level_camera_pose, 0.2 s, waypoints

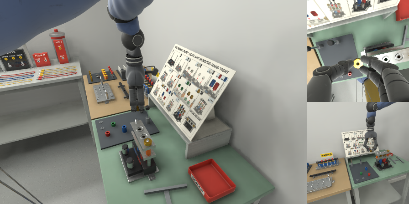R -72 393 611, -1 100 0, 10 0 -100, 15, tips 0 -22 176, 15 16 178, -15 15 178. Camera 1435, -1 53 85, 100 2 0
R482598403499600500510500400015t500500500i500500500m500500500

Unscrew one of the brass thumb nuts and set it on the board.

R482602406499600500469500405000t500513495i500491497m500490496
